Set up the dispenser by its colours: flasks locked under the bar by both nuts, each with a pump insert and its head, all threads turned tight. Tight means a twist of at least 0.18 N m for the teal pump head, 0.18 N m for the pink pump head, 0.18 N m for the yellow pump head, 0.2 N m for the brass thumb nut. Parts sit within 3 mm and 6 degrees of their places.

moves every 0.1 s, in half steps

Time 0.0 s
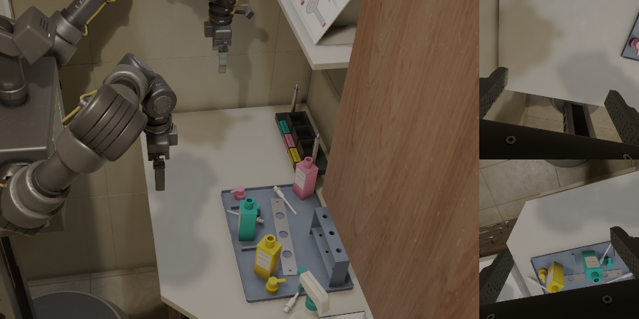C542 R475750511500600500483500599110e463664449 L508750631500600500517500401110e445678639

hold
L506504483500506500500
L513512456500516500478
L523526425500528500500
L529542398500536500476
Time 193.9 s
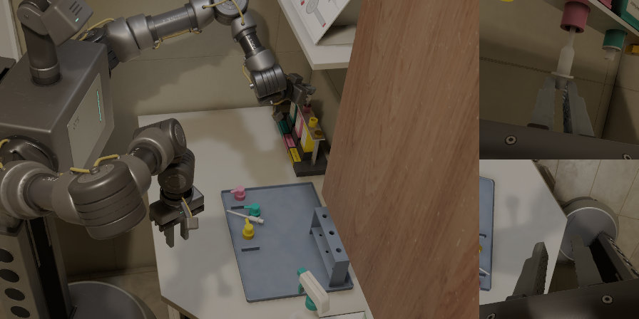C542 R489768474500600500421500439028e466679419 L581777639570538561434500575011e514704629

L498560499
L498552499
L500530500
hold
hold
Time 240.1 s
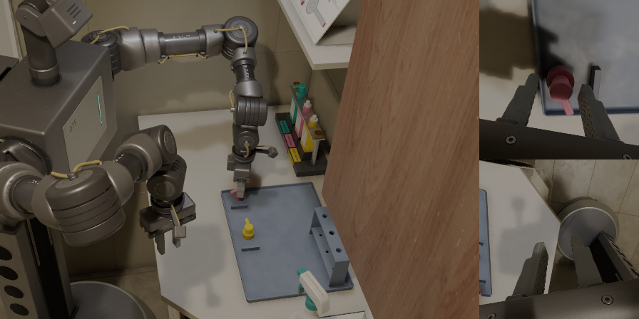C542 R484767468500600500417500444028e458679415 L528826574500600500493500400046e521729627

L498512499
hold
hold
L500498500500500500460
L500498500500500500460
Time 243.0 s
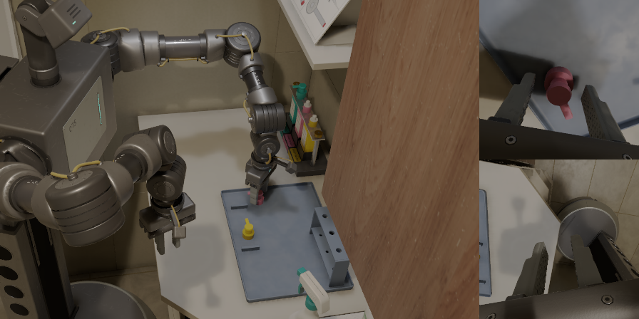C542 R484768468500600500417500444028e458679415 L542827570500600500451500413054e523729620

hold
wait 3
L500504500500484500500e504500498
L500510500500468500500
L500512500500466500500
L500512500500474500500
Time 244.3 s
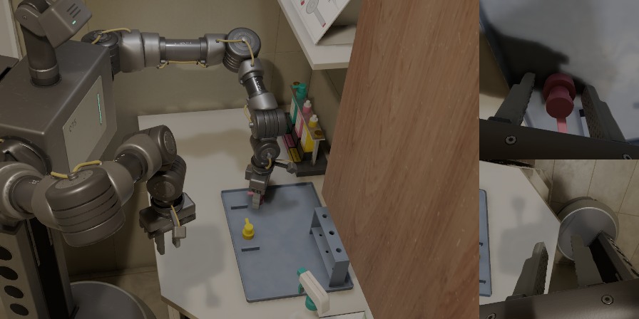C542 R484768468500600500417500444028e458679415 L542832570500600500474500403054e523733619

L500500500500500500460
L500498500500500500460
L500498500500500500460
L500500500500500500463
hold
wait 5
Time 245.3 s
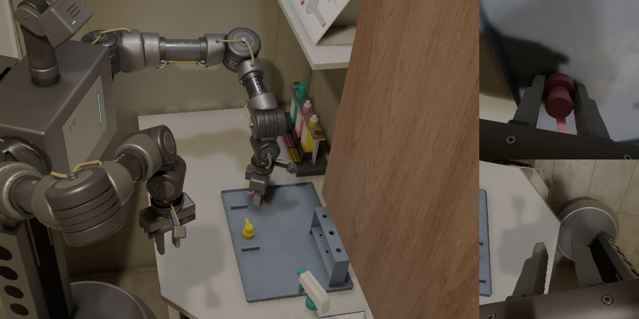C542 R484768468500600500417500444028e458679415 L542832570500600500474500403032e523733619

L503468507
L510434518
L525412543500498500500e489438540
L537410567500496500500e483434551
L546408578500494500500e478438555
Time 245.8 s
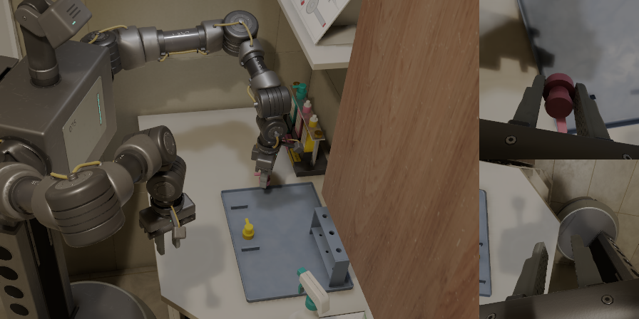C542 R484768468500600500417500444028e458679415 L546818576500600500475500403032e521721627

L550408582500492500500e477438545
L553416579500492500500e478436531
L557420579502492501500e481440519
L559430583502488501500e484458514
L559440592500486500500e488472512
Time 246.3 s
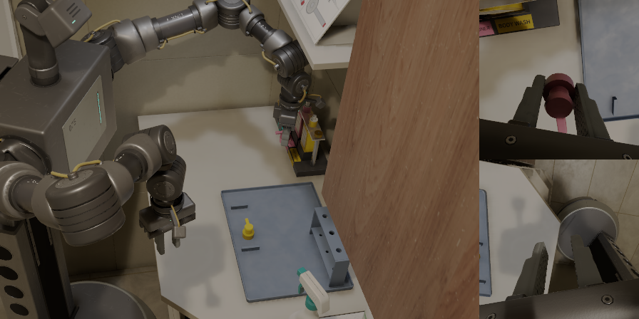C542 R484767468500600500417500444028e458679415 L561793600500600500483499401032e515706636

L560454605501482498500e489480510
L558466613501480498500
L555474613503478499500
L549480607503478499500
L537494586503480499500
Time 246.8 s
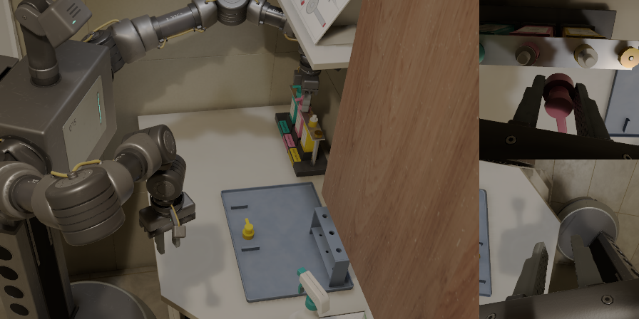C542 R484767468500600500417500444028e458679415 L575784626500600499500499400032e516705634

L524506561502486501500
L511508532
L503504511501498498500
hold
hold
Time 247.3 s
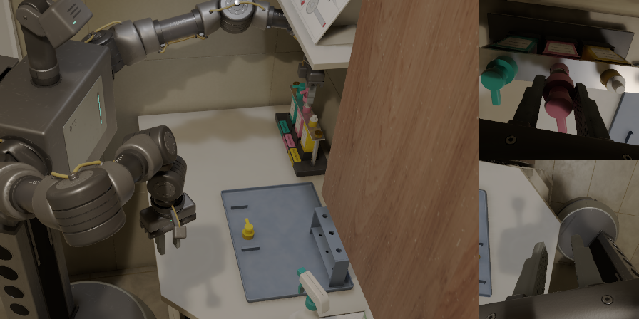C542 R484768468500600500417500444028e458679415 L579785637500600500508500400032e518709631

L500516500
L501532498
L501526498
hold
L500500500
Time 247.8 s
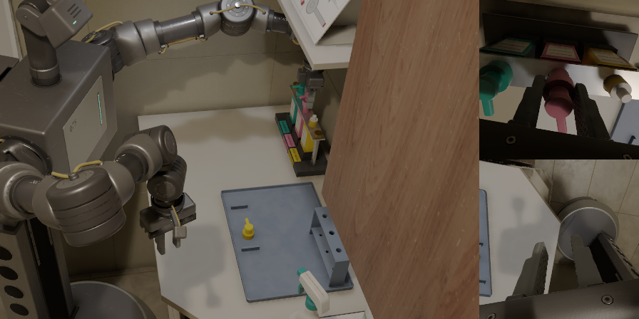C542 R485768468500600500417500444028e458679415 L580789637500600500508500400032e518711632

hold
hold
L500504500
L500508500
L498512499
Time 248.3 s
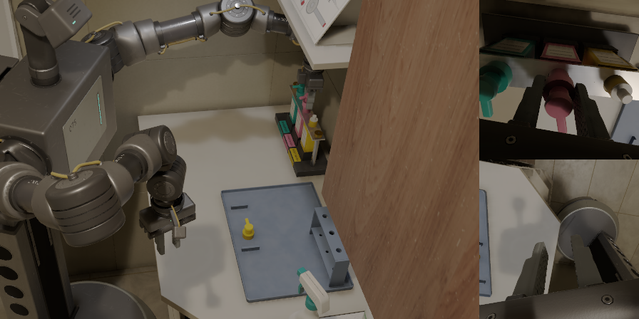C542 R484768468500600500417500444028e458679415 L580790637500600500508500400032e518712632

L498512499
L500508500
hold
hold
hold
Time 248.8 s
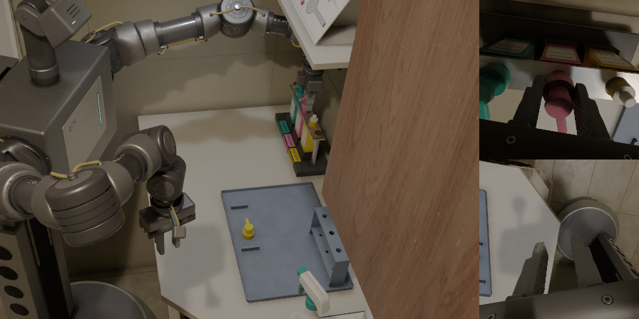C542 R484768468500600500417500444028e458679415 L579792637500600500508500400032e518713632

L500502500500542500500
L500502500500586500500
L500502500500606500500
L500502500500608500500
L500502500500608500500e499498502
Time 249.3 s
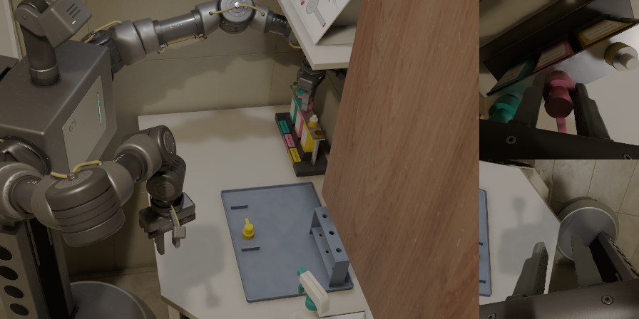C542 R484768468500600500417500444028e458679415 L579792637500600500451500413032e517710632

L500502500500608500500e501508503
L500502500500608500500
L500502500500606500500e501500498
L500502500500606500500
L499502502500608500500e501506503
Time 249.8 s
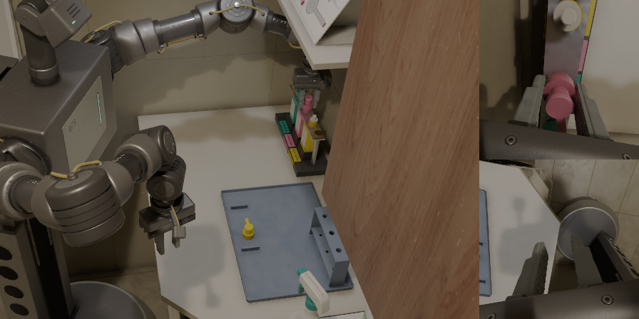C542 R484768468500600500417500444028e458679415 L579792637500600500400500503032e517710632

L499502502500608500500
L499502502500600500540e501502498
L500502500500564500540
L500502500500524500540
L500502500500504500540
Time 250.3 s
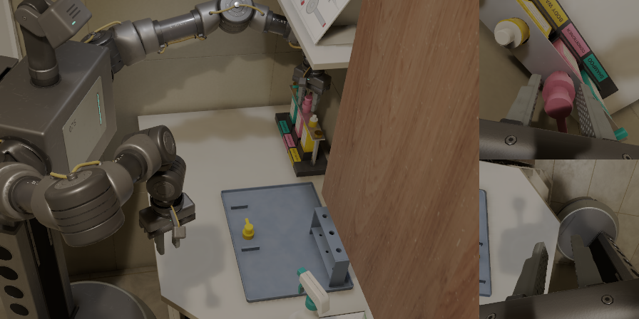C542 R484768468500600500417500444028e458679415 L579792637500600500424500565041e517710633

hold
hold
L498496499500492500500
L500490500500454500500
L502486501500414500500
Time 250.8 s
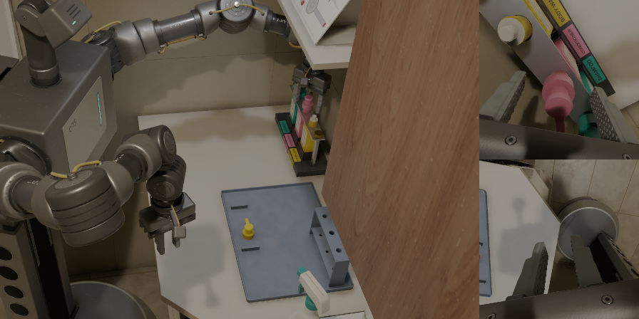C542 R484767468500600500417500444028e458679415 L579792637500600500420500561073e517710633

L500490500500394500500
L498498499500390500500
L498500499500388500500e503504495
L500500500499388502500e501500498
L500498500500388500500e500498500
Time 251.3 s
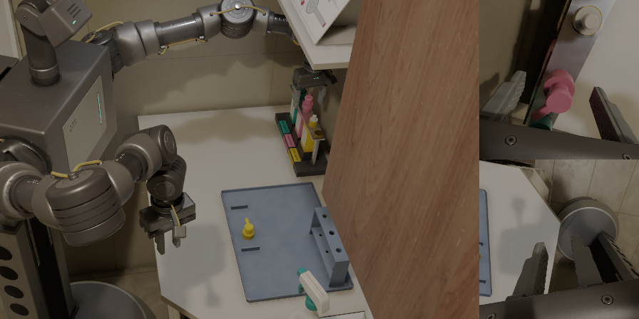C542 R484767468500600500417500444028e458679415 L580790637500600500409500458073e518713631

L497500501500388500500e500500500
L500500500500390500500e500500500
L500500500500390500500e500502500
L500500500500388500500e500500500
L500500500500388500500e499498502
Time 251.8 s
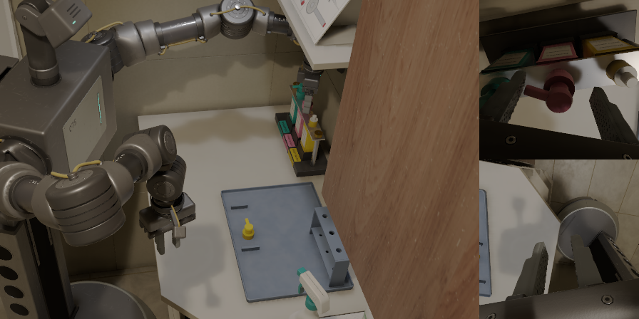C542 R484768468500600500417500444028e458679415 L579790637500600500490500400073e518713631

L500502500500390500500e500500500
L498504499500390500500
L500508500500388500500
L500510500498394499460e503520499
L500508500500434500460e501508503
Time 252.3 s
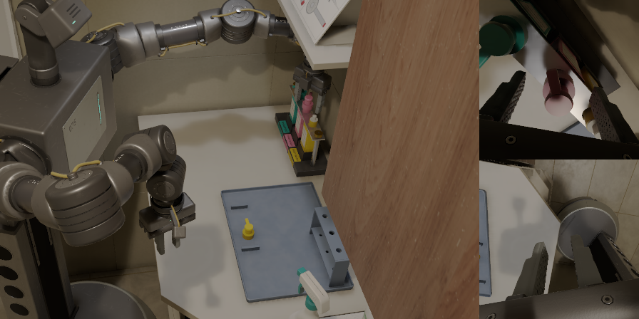C542 R484767468500600500417500444028e458679415 L579792637500600500573500432073e519716630

L499502502500476500460
L498498499500498500460
L498500499500500500460
L500500500500500500490
L500500500500500500490
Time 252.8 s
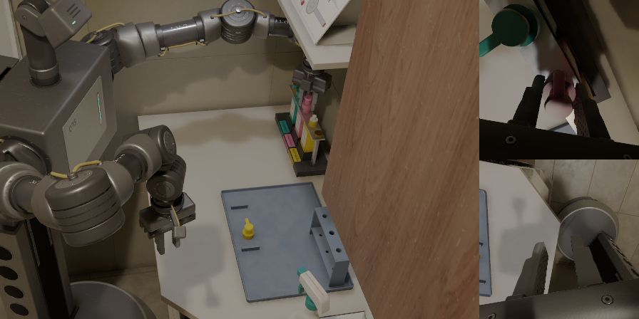C542 R484767468500600500417500444028e458679415 L579792637500600500585500448033e519716631

L500500500500502500490
hold
hold
hold
hold
L500500500500546500500
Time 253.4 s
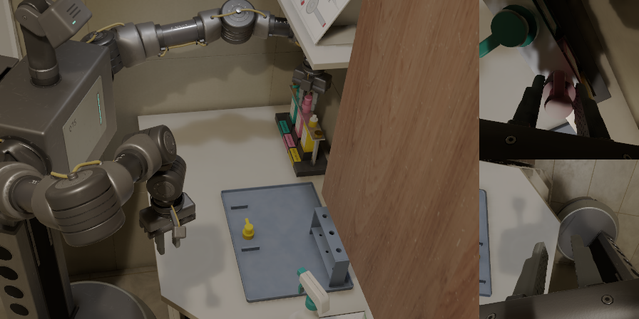C542 R484768468500600500417500444028e458679415 L579792637500600500585500447033e519716630

L500500500500592500500
L500500500500610500500
L500500500500614500500
L498500499500612500500
L498500499500612500500
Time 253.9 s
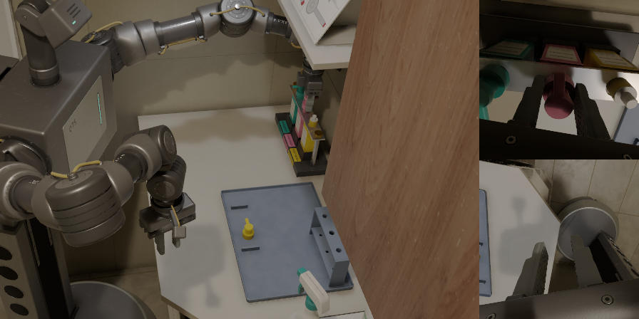C542 R484768468500600500417500444028e458679415 L579792637500600500496500400033e518712632

L500500500499614502500
L500500500499612502500e499494497
L498498499500614500500
L498498499500612500500e500498500
L498498499500614500500e502508501
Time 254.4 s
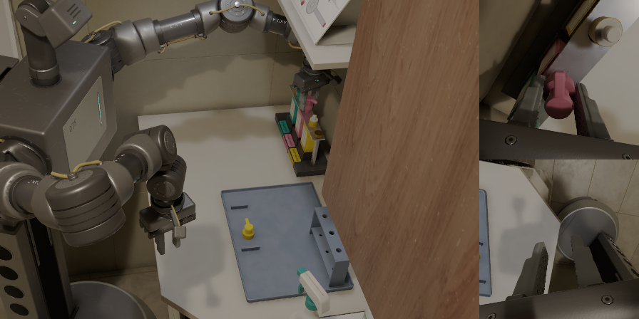C542 R484767468500600500417500444028e458679415 L580792637500600500412500453033e517710633

L498500499500614500500
L498500499499614502500e500502500
L498498499500612500500
L498498499500612500500e502502497
L500498500500606500540
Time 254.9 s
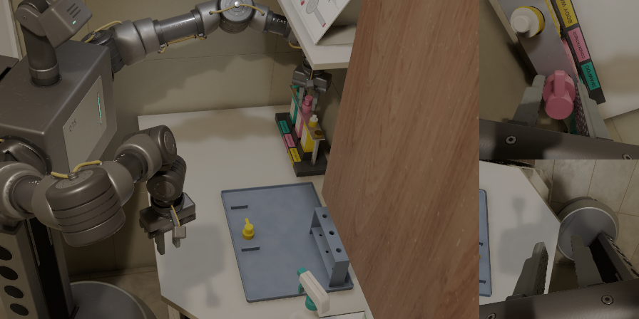C542 R484768468500600500417500444028e458679415 L580793637500600500415501552033e517710633

L500500500500566500500e503504495
L498500499500526500500
hold
hold
hold
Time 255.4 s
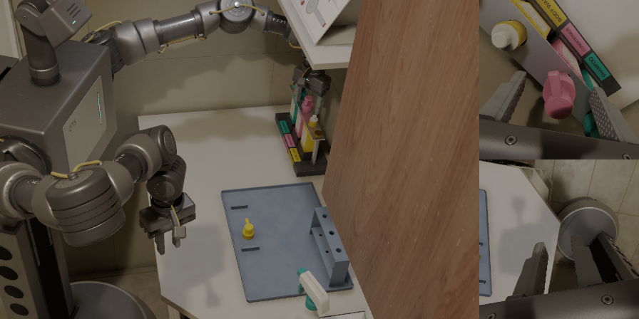C542 R484768468500600500417500444028e458679415 L579793637500600500427501568073e517711633

L500498500500490500500
L500490500500452500500
L500486500500410500500
L499490502500388500500
L497496501499384502500e505512491
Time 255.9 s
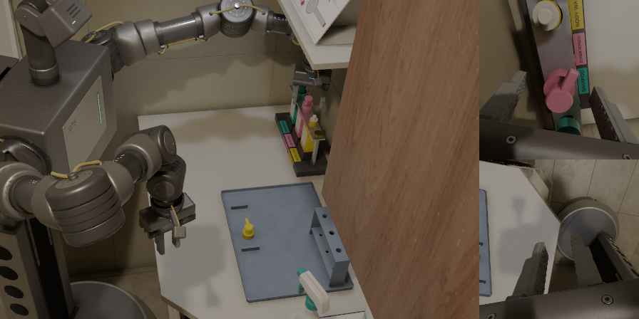C542 R484768468500600500417500444028e458679415 L580790637501600500400501509073e518712632

L498500499499382502500e504502490
L501500498500384500500e501500498
L500498500502382501500e500500500
L497500501500382500500e500500500
L498500499500384500500e500500500
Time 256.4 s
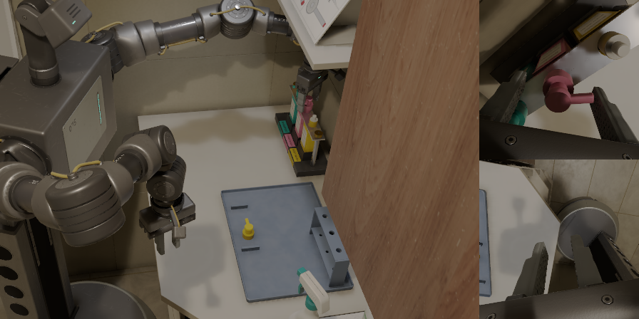C542 R484768468500600500417500444028e458679415 L579791637500600500445500417073e518713631

L499500502500382500500e500500500
L500500500500382500500e500500500
L500500500500382500500e501502498
L500500500500384500500e500500500
L500504500500386500500
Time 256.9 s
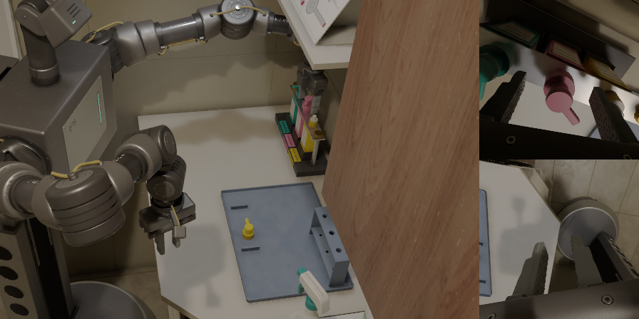C542 R484768468500600500417500444028e458679415 L579791637500600500547500412073e518713631

L500508500500384500500
L500512500498390499460
L500508500500430500460
L499502502500474500460
L498498499500496500460
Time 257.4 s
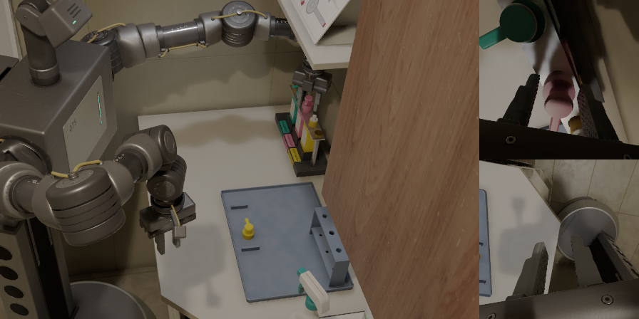C542 R484768468500600500417500444028e458679415 L579793637500600500591500458037e520718629

L498498499500502500460
L500500500500502500467
L500500500
hold
hold
L500500500500548500500
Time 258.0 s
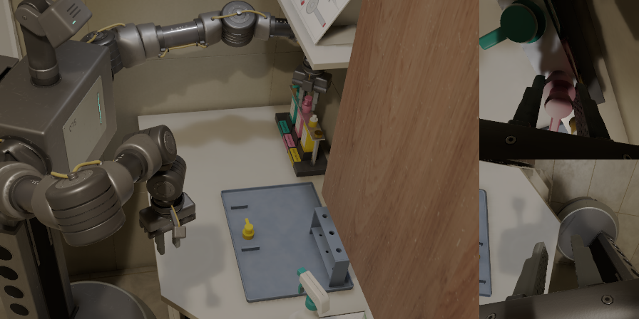C542 R484768468500600500417500444028e458679415 L579793637500600500590500457032e520718629

L500500500500596500500e492480516
L500500500500614500500
L500500500500616500500
L500500500500616500500
L498500499500616500500
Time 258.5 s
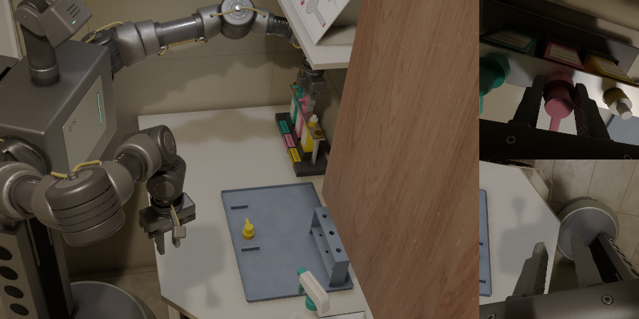C542 R484767468500600500417500444028e458679415 L580793637500600500525500403032e518713632

L498500499500616500500
L498500499500616500500e498488499
L500500500500618500500e500500500
L500500500500618500500
L500500500499618502500e501502498
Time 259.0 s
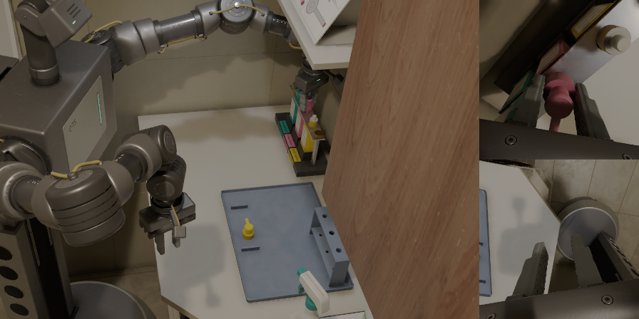C542 R484767468500600500417500444028e458679415 L580793637500600500420500440032e517710633

L498500499500616500500e502502497
L498500499500616500500e501502498
L498500499500616500500e502502497
L498500499500616500500e502502497
L498500499500608500540
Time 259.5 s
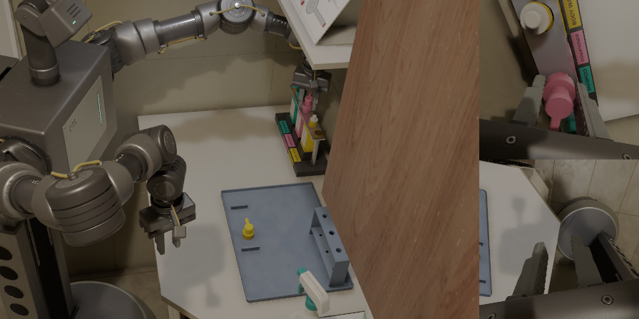C542 R484768468500600500417500444028e458679415 L580793637500600500409500541032e517711633

L498500499500570500500
hold
hold
hold
hold
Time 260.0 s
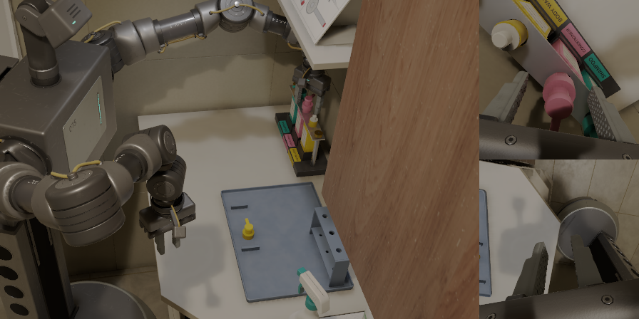C542 R484768468500600500417500444028e458679415 L579793637500600500426500567068e517710633

L499498502500492500500
L499490502500454500500
L500486500500414500500
L500490500500394500500
L500496500500390500500
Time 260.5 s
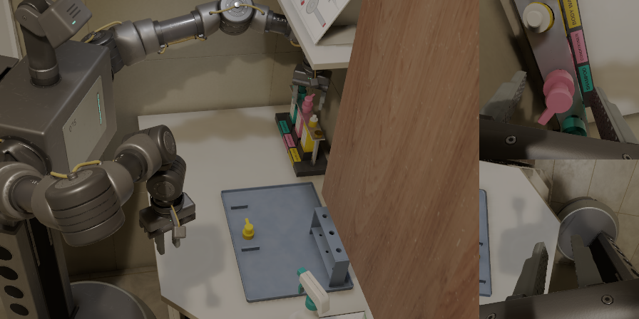C542 R484767468500600500417500444028e458679415 L579791637501600500405501531072e518712632

L500500500499390502500e505512491
L500500500499390502500
L498500499500390500500e501502498
L498500499500390500500e498494503
L499498502500390500500e498494503
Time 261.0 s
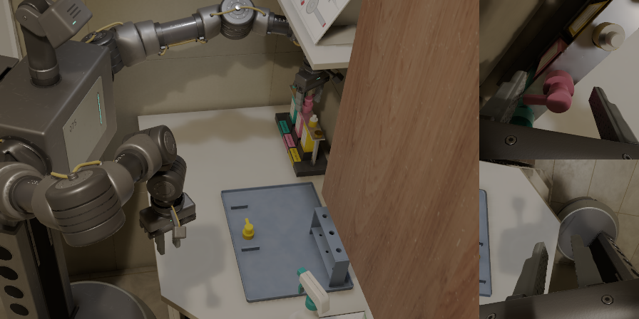C542 R484768468500600500417500444028e458679415 L580791637500600500431500428072e518713631

L499498502500390500500e500500500
L500500500500390500500e500500500
L500502500500388500500e500500500
L498502499500388500500
L498504499500390500500e501504498
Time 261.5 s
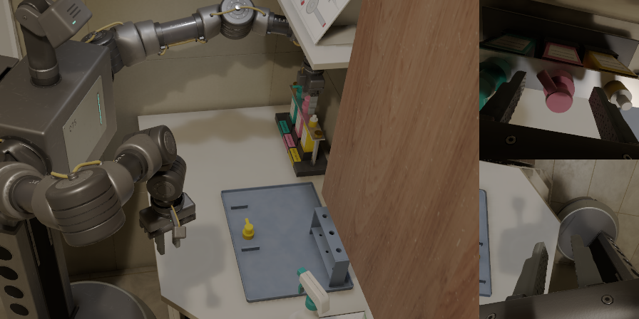C542 R484768468500600500417500444028e458679415 L579791637500600500526500403072e518714631

L500508500500390500500
L500510500500398500460
L500508500500436500460
L500502500500476500460
L500500500500496500460
